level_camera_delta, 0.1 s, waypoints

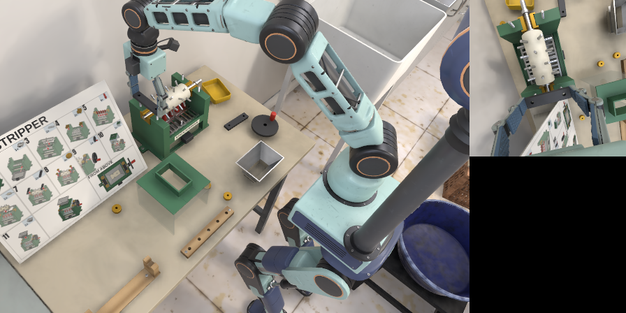R -144 790 763, 0 100 0, 76 0 -65, 99. Base. Camera 1749, 11 80 60, 99 -13 0

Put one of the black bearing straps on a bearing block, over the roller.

R501504500500499500490 B500500500
